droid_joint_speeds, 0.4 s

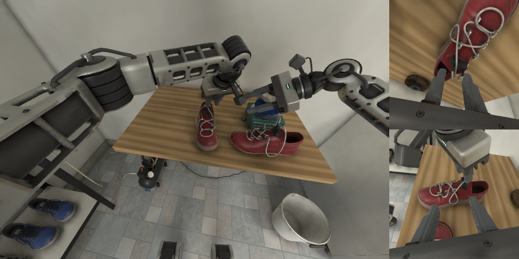R joints 57 56 -46 96 -66 65 -72, 500 -165 186, 21 82 -54, 94 -2 35, 50. L joints 92 -3 -86 65 -115 93 -92, 553 -45 147, 39 15 -91, -36 93 -1, 28. Torso joints 405. Base. Camera 121 4 430, 71 3 -71, 5 -100 0

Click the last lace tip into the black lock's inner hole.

[0.26, 0.12, -0.10, 0.23, -0.32, 0.17, 0.42, 0.55, -0.02, 0.51, 0.33, 0.69, 0.16, 0.08, 0.81, 0.55, 0.000, 0.000, 0.000, 0.000]
